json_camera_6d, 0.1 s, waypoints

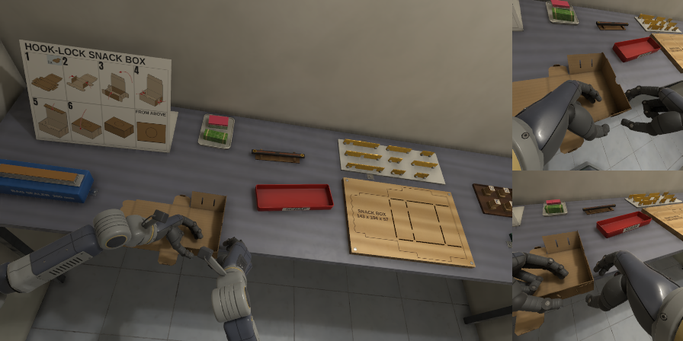R -99 229 865, -55 18 82, 64 -54 55, 50, tips 15 15 124, 24 79 126, 6 79 126, -10 40 66, -22 39 59. L -172 204 863, 56 71 42, -13 58 -80, 54, tips 15 -14 124, 24 -79 125, 5 -86 127, -10 -40 66, -21 -39 60. Base. Camera 884, 15 -56 -82
{"right": {"position": [-0.099, 0.229, 0.865], "rotation": [-0.538, -0.823, -0.180, 0.640, -0.538, 0.549], "gripper": 0.050, "thumb": [0.015, 0.015, 0.124], "index": [0.024, 0.079, 0.126], "middle": [0.006, 0.079, 0.126], "ring": [-0.010, 0.040, 0.066], "little": [-0.022, 0.039, 0.059]}, "left": {"position": [-0.172, 0.204, 0.863], "rotation": [0.818, -0.391, -0.421, -0.133, 0.583, -0.801], "gripper": 0.054, "thumb": [0.015, -0.014, 0.124], "index": [0.024, -0.079, 0.125], "middle": [0.005, -0.086, 0.127], "ring": [-0.010, -0.040, 0.066], "little": [-0.021, -0.039, 0.060]}, "base": [0.000, 0.000, 0.000]}

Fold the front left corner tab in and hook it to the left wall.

{"right": {"position": [-0.103, 0.226, 0.869], "rotation": [-0.528, -0.832, -0.172, 0.652, -0.527, 0.545], "gripper": 0.050, "thumb": [0.016, 0.014, 0.124], "index": [0.024, 0.079, 0.125], "middle": [0.006, 0.079, 0.125], "ring": [-0.010, 0.040, 0.066], "little": [-0.021, 0.039, 0.059]}, "left": {"position": [-0.168, 0.181, 0.851], "rotation": [0.819, -0.393, -0.419, -0.131, 0.583, -0.802], "gripper": 0.053, "thumb": [0.015, -0.015, 0.124], "index": [0.024, -0.079, 0.125], "middle": [0.006, -0.082, 0.126], "ring": [-0.010, -0.040, 0.066], "little": [-0.022, -0.038, 0.061]}, "base": [0.000, 0.000, 0.000]}
